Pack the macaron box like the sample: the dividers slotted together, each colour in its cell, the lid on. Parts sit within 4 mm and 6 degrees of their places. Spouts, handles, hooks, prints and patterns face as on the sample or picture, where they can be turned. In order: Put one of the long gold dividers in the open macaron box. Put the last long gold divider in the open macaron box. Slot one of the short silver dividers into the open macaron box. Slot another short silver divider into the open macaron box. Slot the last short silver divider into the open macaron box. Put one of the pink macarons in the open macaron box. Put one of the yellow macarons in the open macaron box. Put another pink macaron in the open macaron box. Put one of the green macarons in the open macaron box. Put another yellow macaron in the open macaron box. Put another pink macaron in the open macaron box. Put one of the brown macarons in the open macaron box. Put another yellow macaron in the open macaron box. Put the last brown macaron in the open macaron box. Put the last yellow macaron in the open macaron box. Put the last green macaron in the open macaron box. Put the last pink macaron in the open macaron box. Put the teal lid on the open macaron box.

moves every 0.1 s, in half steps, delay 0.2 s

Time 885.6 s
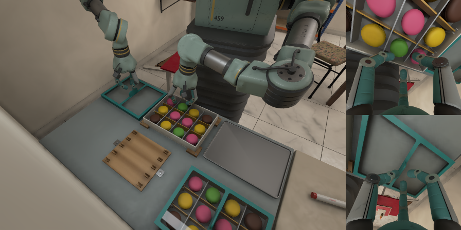C549 R449620400500600500420500560021t500481647i516509646m484509647e415539457 L505626383489599508409493458045t500530647i526484646m473485647e565567333

L502492499
L501488502
L503488501
hold
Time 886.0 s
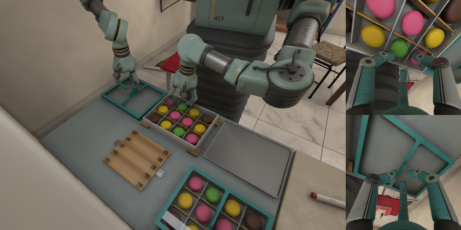C549 R449620400500600500420500560021t500481647i516509646m484509647e415539457 L505625382489599508409493458045t500530647i526485646m473485647e565567333

hold
hold
L503486501
L506472498
L517446487
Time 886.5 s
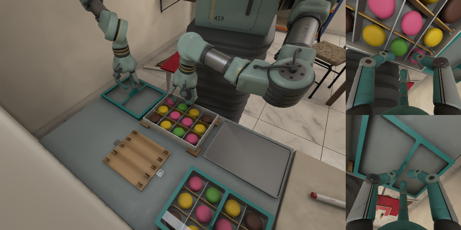C549 R449620400500600500420500560021t500481647i516509646m484509647e415539457 L505625383489599508409493458045t500530647i527485646m473485647e565566333

L534430470
L559434446e566458458
L579452426e596470454
L595474411
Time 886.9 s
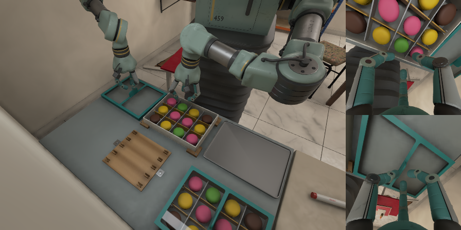C549 R449620400500600500420500560021t500481647i516509646m484509647e415539457 L507616380489599508409493458045t500530647i526485646m473485647e566561331

L599484404
L599488404
L597490404
L597490406
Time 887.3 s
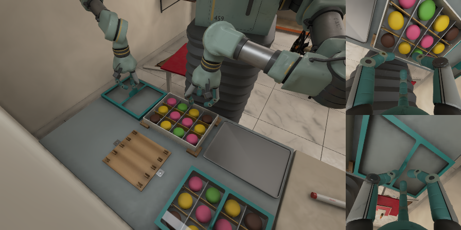C549 R449620400500600500420500560021t500481647i516509646m484509647e415539457 L522611365489599508409493458045t500530647i526485646m473485647e585557323

L597490406
L599490405
L599492404
L599492404
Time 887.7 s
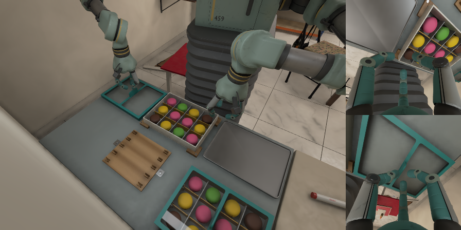C549 R449620400500600500420500560021t500481647i516509646m484509647e415539457 L539610349489599508409493458045t500530647i526485646m473485647e609553320

L597492404
L594490409
L586490417
L571492433
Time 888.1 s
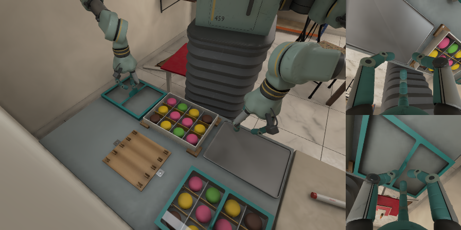C549 R449620400500600500420500560021t500481647i516509646m484509647e415539457 L555609332489599508409493458045t500530647i526485646m473485647e630549323

L551494449
L534496470
L520496484
hold
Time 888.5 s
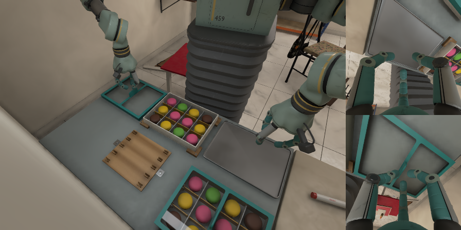C549 R449620400500600500420500560021t500481647i516509646m484509647e415539457 L568608320489599508409493458045t500530647i526485646m473485647e643546327

L504498499
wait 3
R503504503
R504514505
R502526506
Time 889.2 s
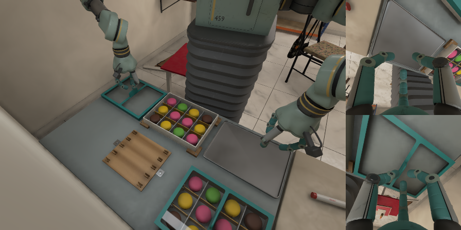C549 R449620400500600500420500560021t500481647i516509646m484509647e415539457 L569608319489599508409494458045t500530647i526485646m473485647e644545328

R501532504
R501532502
R503528501
R503520501
